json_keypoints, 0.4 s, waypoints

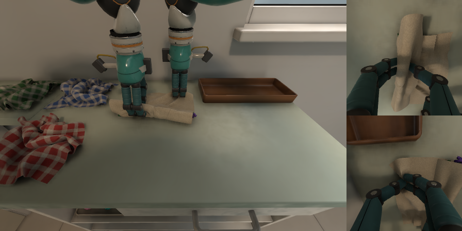R 556 -18 823, 4 0 -100, -100 1 -4, 0, tips 0 -4 141, 12 6 144, -12 6 144. L 474 89 824, -1 0 -100, 100 -8 -1, 16, tips 0 17 144, 12 -16 145, -12 -17 146. Base. Head 0 42. Camera 192 0 1050, 74 0 -67, 0 -100 0
{"right": {"points": [550.6, -18.3, 942.7, 565.9, -18.5, 823.3, 546.0, -18.2, 822.4], "thumb": [0.0, -4.5, 141.4], "index": [11.5, 5.9, 144.2], "middle": [-11.5, 6.5, 144.4]}, "left": {"points": [474.6, 88.9, 944.3, 492.0, 87.8, 824.2, 455.8, 90.9, 824.4], "thumb": [0.0, 16.6, 144.4], "index": [11.5, -16.2, 145.2], "middle": [-11.5, -17.4, 145.6]}, "base": [0.0, 0.0, 0.000], "head": [-0.002, 0.733]}

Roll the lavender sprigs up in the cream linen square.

{"right": {"points": [549.3, -18.0, 941.8, 564.7, -18.2, 822.3, 544.7, -18.0, 821.4], "thumb": [0.0, 11.5, 132.1], "index": [11.5, -7.1, 137.6], "middle": [-11.5, -8.4, 137.2]}, "left": {"points": [453.9, 82.7, 942.8, 469.5, 82.3, 822.7, 437.5, 83.7, 822.8], "thumb": [0.0, 13.5, 143.0], "index": [11.5, -15.0, 145.0], "middle": [-11.5, -15.7, 144.9]}}
